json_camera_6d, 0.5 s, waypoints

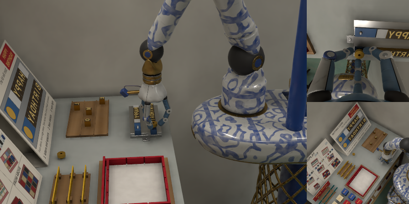R -1 67 1625, 2 89 45, 40 -42 82, 29, tips 0 -20 146, 19 12 147, -20 12 146. Base. Camera 851, -2 -89 -46
{"arm": {"position": [-0.001, 0.067, 1.625], "rotation": [-0.917, -0.166, 0.363, 0.399, -0.420, 0.815], "gripper": 0.029, "thumb": [0.000, -0.020, 0.146], "index": [0.019, 0.012, 0.147], "middle": [-0.020, 0.012, 0.146]}, "base": [0.000, 0.000, 0.000]}

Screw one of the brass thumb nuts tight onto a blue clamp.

{"arm": {"position": [0.000, 0.066, 1.626], "rotation": [-0.815, 0.278, -0.509, -0.579, -0.362, 0.730], "gripper": 0.030, "thumb": [0.000, -0.022, 0.146], "index": [0.020, 0.012, 0.147], "middle": [-0.020, 0.012, 0.146]}, "base": [0.000, 0.000, 0.000]}
